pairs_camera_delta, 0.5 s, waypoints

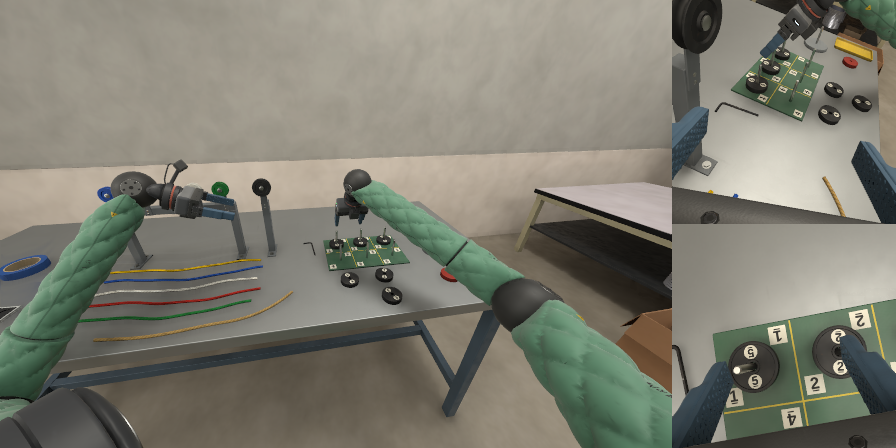R 49 -9 870, -9 57 82, 98 -8 16, 82. L -306 -45 643, 86 18 49, 39 39 -83, 110. Camera 509, 0 -89 -46

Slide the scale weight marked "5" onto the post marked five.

R: position x=-45 y=+63 z=+27 rotation rx=-0.3 ry=-2.0 rz=-1.1 | L: position x=+0 y=+0 z=+0 rotation rx=+0.1 ry=+0.0 rz=+0.0
